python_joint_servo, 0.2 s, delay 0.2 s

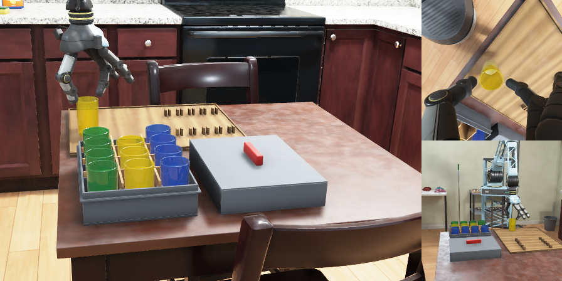R joints -32 33 -8 125 16 21 -50, 534 233 883, 2 4 -100, 49 87 4, 62, tips 0 -44 176, 30 125 157, 0 41 178, -30 124 157. Torso joints 534. Camera 1055 -1082 1247, -14 93 -33, 99 16 3
arm.servo_j([-0.554, 0.574, -0.131, 2.187, 0.277, 0.365, -0.872])
arm.gripper.move(0.062)
arm.move_thumb(0.000, -0.044, 0.176)
arm.move_index(0.030, 0.125, 0.157)
arm.move_middle(0.000, 0.041, 0.178)
arm.move_ring(-0.030, 0.124, 0.157)
torso.move(0.534)

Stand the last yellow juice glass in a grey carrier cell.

arm.servo_j([-0.540, 0.604, -0.114, 2.187, 0.284, 0.333, -0.880])
arm.gripper.move(0.037)
arm.move_thumb(0.000, -0.036, 0.176)
arm.move_middle(0.000, 0.034, 0.178)
